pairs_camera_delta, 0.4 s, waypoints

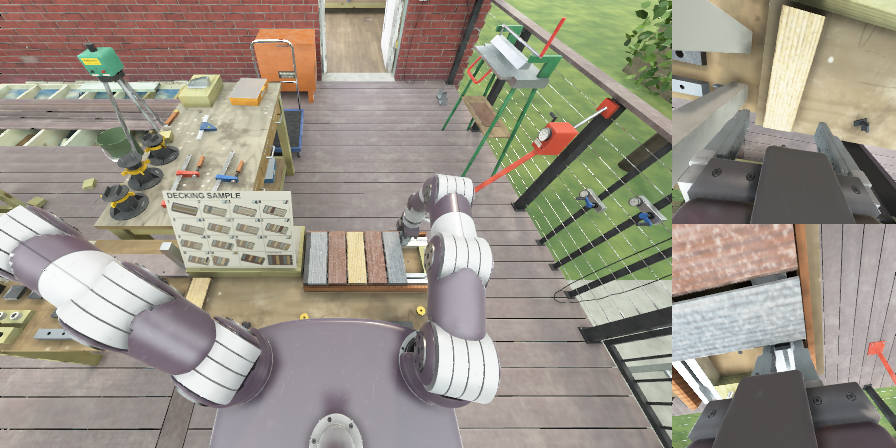R 277 60 989, 0 57 82, 0 -82 57, 28. L -510 271 761, 0 57 82, 100 -2 2, 94. Base. Head 0 55. Camera 899, 0 -58 -82

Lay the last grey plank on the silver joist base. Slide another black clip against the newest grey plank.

R: position x=-21 y=-9 z=-37 rotation rx=-0.1 ry=+0.1 rz=+0.1 grip=+18 | L: position x=+0 y=+0 z=-1 | base forward=+0 left=+0 turn_left=+0.0 | head pan=-0.1 tilt=+0.0
